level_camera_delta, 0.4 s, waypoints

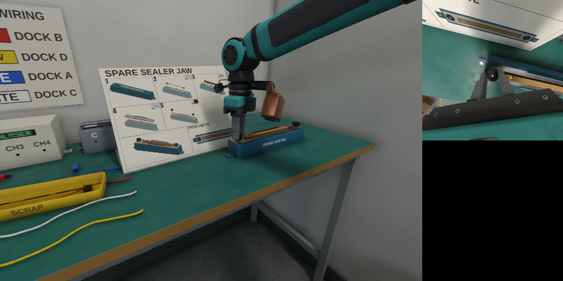R 82 207 573, 0 100 0, 54 0 84, 25. Camera 278, 0 37 93, 100 1 0

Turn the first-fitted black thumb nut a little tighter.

R500500500500501500517
